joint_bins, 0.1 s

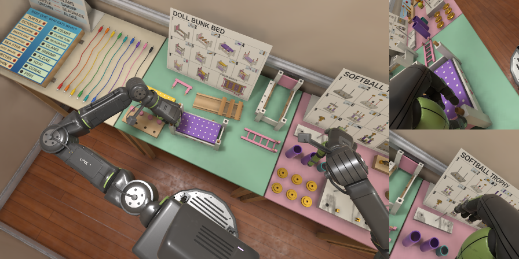R joints 112 38 -76 105 -100 98 -115, 477 -128 1090, 0 0 -100, 100 0 0, 96, tips 15 -12 123, 21 106 124, 4 106 125, -13 107 122, -28 104 102. L joints 94 97 -91 119 122 -71 -57, 315 342 888, 1 -1 -100, -27 96 -1, 10, tips 15 -30 124, 15 -65 126, 6 -44 73, -10 -39 64, -22 -40 56. Torso joints 310. Base. Camera 108 64 1829, 24 19 -95, 59 -80 -1

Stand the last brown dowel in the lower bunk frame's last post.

128 128 128 128 128 128 128 255 128 128 128 128 128 128 128 128 128 128 128 128 128 128 128 128 128 128 128 128 128 128 25 128 128 128 128 128 128 128 128 128 128 128 129 128 128 128 128 128 128 128
